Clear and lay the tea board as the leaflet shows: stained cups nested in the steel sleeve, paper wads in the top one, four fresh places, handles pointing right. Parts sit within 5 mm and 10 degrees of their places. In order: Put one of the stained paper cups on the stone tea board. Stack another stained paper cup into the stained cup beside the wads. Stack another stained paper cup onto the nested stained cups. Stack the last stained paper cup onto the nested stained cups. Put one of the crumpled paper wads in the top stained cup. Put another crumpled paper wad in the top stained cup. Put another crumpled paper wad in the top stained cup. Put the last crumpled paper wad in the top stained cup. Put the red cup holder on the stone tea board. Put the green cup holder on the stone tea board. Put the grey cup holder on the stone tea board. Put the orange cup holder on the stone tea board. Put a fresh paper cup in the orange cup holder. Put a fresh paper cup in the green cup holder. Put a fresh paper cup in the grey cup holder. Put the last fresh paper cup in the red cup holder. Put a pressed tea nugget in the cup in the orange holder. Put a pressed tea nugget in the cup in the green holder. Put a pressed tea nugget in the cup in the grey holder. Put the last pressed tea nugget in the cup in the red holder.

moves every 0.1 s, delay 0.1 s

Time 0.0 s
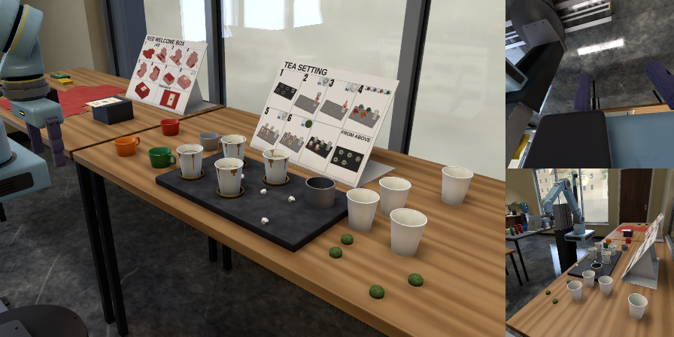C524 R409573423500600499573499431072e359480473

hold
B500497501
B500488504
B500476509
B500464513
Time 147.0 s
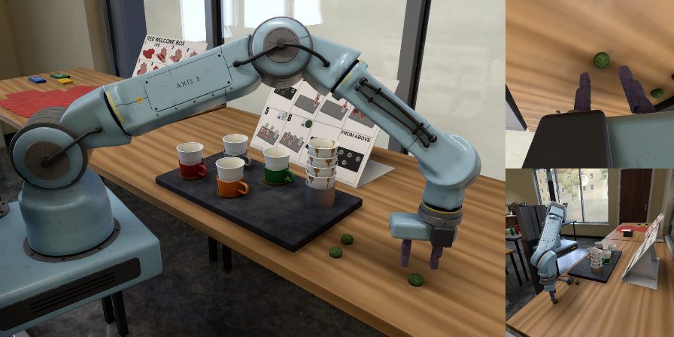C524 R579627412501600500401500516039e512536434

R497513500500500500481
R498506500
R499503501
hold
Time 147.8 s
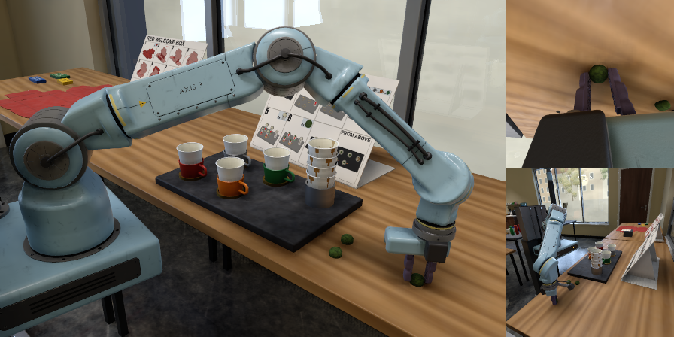C524 R578632412501600500401501516025e513537434

hold
hold
hold
hold
R498488503
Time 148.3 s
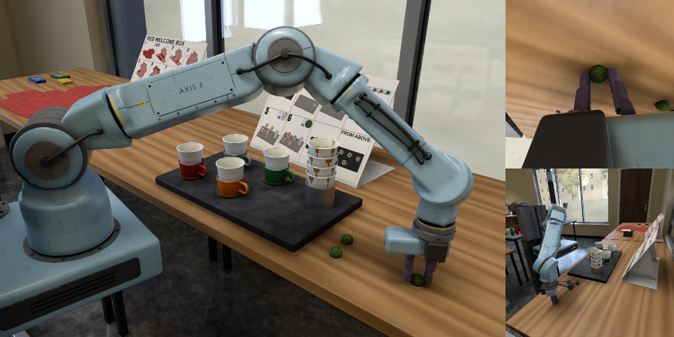C524 R578632412501600500401501516024e513537434

R496475507
R490466518
R483466528
R479465533
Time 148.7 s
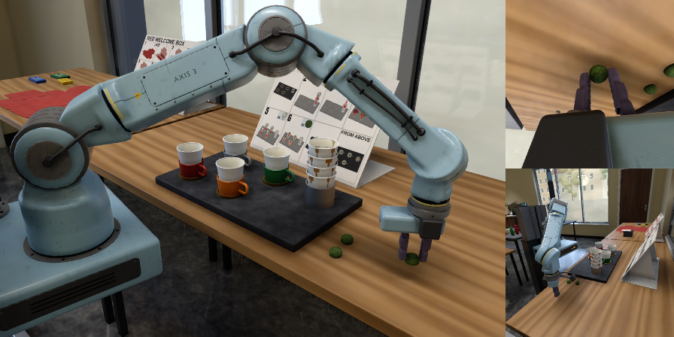C524 R574619419501600500401501515024e507526440

R479466533
R480467534
R479467535
R478468535
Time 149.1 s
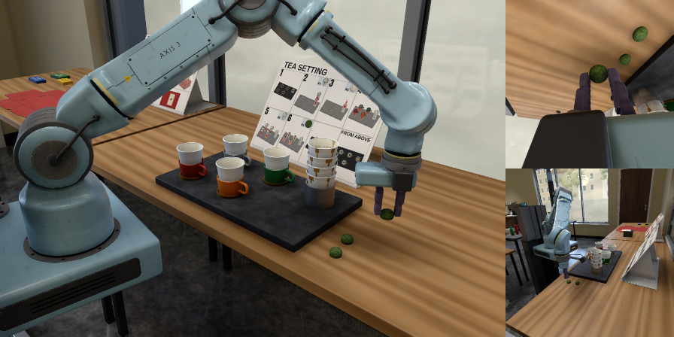C524 R565604434501600500401501516024e496512450

R478470536
R478472537
R477474538
R476477540
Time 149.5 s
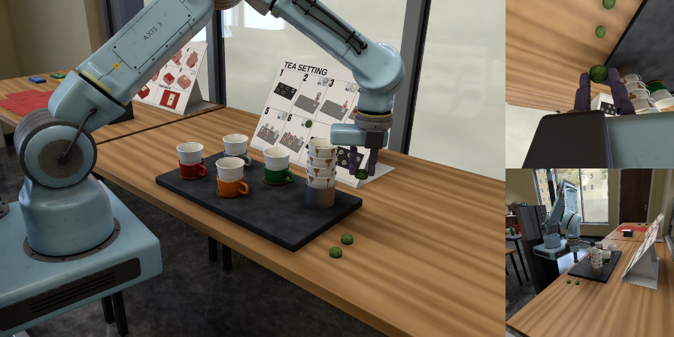C524 R555592451501600500401501516024e483501458

R475480541
R474484542
R474488543
R474492543
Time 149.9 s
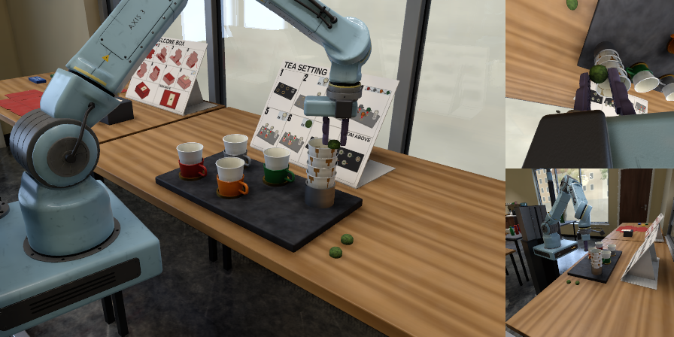C524 R543584469501600500401501516024e471495466

R473496544
R473503544
R474510543
R475518541
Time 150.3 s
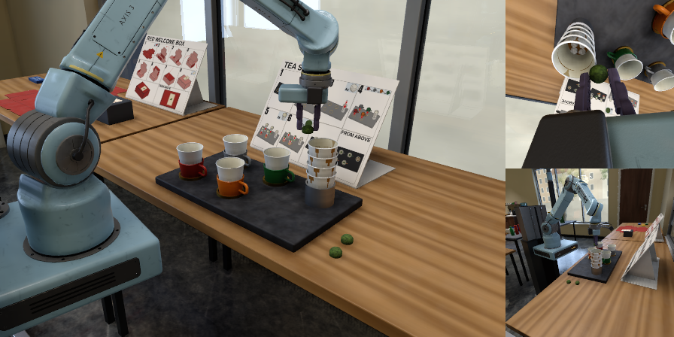C524 R531585489501600500401501516024e461495474

R476524539
R478529536
R480531532
R485528525
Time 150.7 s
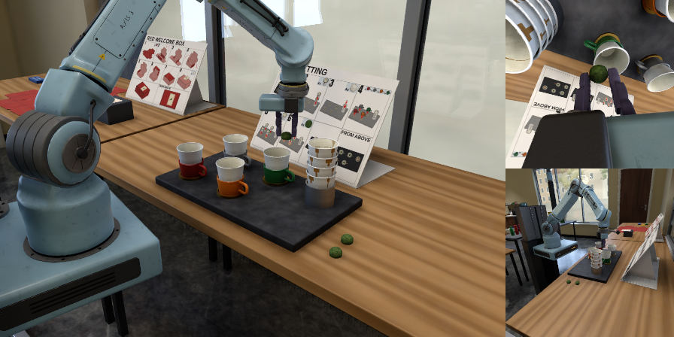C524 R521598505501600500401500516024e457500485

R490522517
R495512508
hold
hold
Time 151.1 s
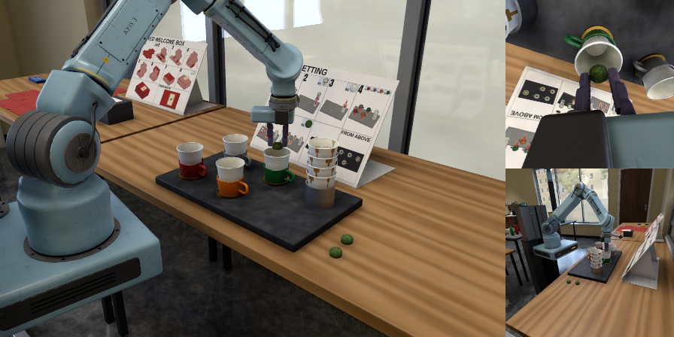C524 R519604509501600500401500516024e456504488

hold
hold
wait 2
R500513499
R500525499
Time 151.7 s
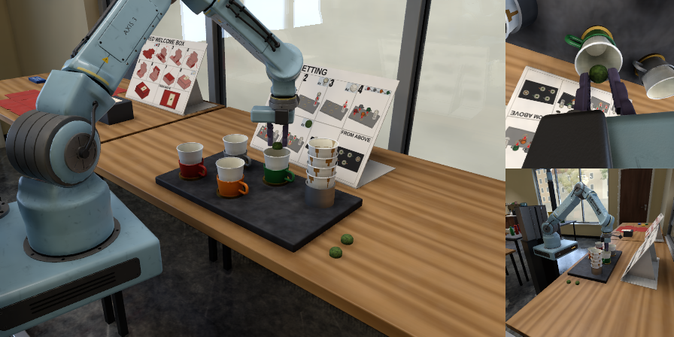C524 R519606509501600501401500516024e457505489

R501528500
R500523500
R500516499
R500509500
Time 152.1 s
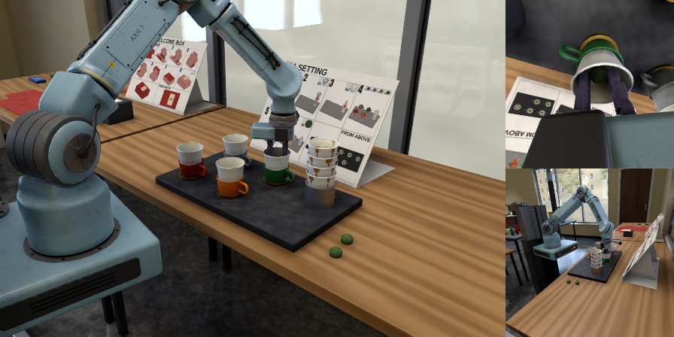C524 R519616509500600500401500516024e460510491

R500504500
hold
hold
hold
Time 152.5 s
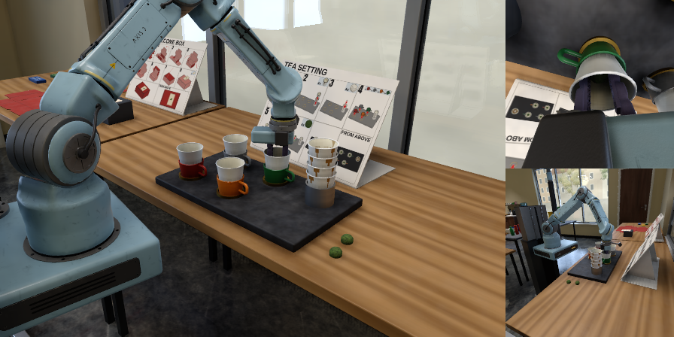C524 R519617509501600501401500516024e461511492

R500500500500500500510
hold
hold
R500500500499500500496
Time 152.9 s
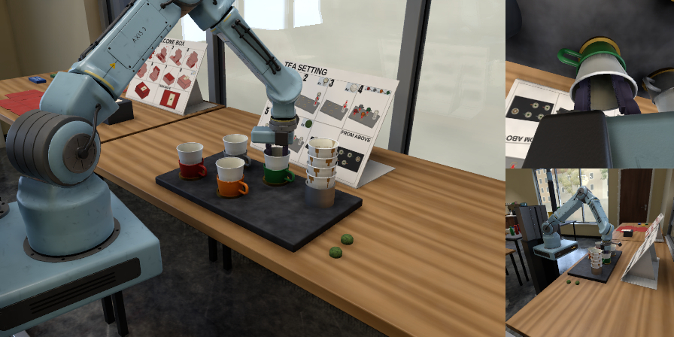C524 R519617509501600501401500516029e461511492

R500495500
R500488501500500500500
R500479500
R500471500
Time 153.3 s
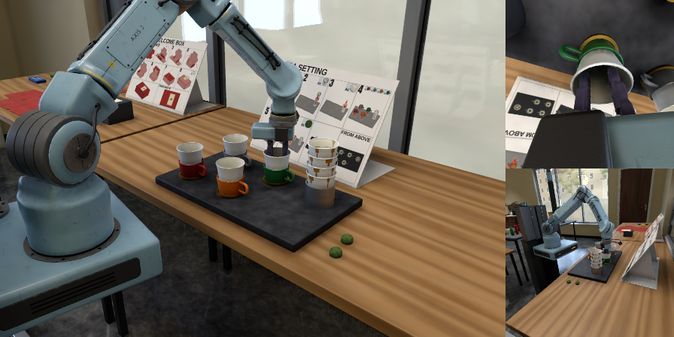C524 R519612509500600500401500516024e459508491

R499471500504500499500
R496479501512500498500
R496488501512500498500e504479475
R498495500506500499500e504490486
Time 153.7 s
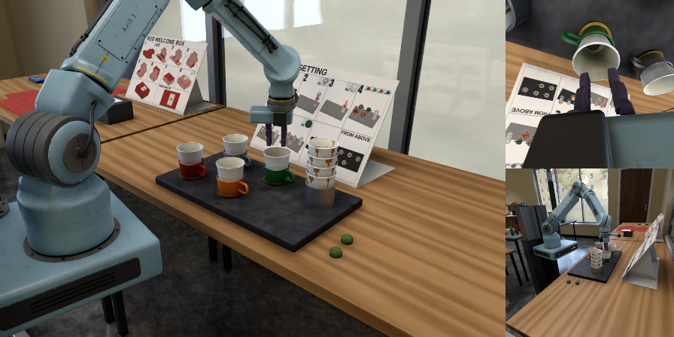C524 R518602509503599512401501516024e458499482

hold
hold
hold
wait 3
R502498487499500500515
